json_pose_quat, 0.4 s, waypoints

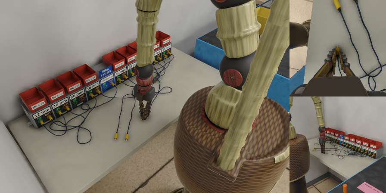R 426 -55 20, 0 3 -100, 100 7 0, 11. Base. Camera -44 602 883, 43 -60 -68, -82 -57 -2
{"arm": {"position": [0.426, -0.055, 0.020], "rotation": [0.009, -0.681, -0.732, -0.009], "gripper": 0.011}, "base": [0.000, 0.000, 0.000]}

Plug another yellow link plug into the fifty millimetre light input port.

{"arm": {"position": [0.442, -0.045, 0.071], "rotation": [0.006, -0.770, -0.638, -0.010], "gripper": 0.000}}
